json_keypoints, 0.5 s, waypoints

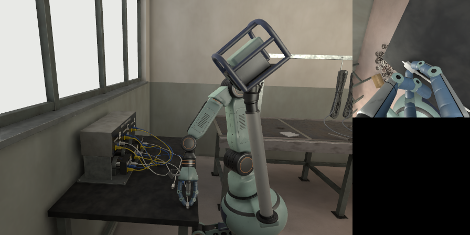R 237 214 19, -2 41 -91, 5 -91 -42, 19, tips 0 28 102, 12 1 148, -12 1 148. Base. Camera 253 1047 599, 5 -97 -24, -100 -6 3
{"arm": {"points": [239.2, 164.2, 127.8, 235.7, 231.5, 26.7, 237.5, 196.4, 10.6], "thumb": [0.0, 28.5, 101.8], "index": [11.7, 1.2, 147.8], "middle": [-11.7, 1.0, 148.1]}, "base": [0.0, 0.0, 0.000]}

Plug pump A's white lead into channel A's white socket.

{"arm": {"points": [296.1, 77.6, 265.3, 314.8, 136.2, 161.5, 308.3, 115.6, 151.5], "thumb": [0.0, 28.4, 101.9], "index": [-6.6, -1.0, 139.1], "middle": [6.4, -0.3, 139.8]}}
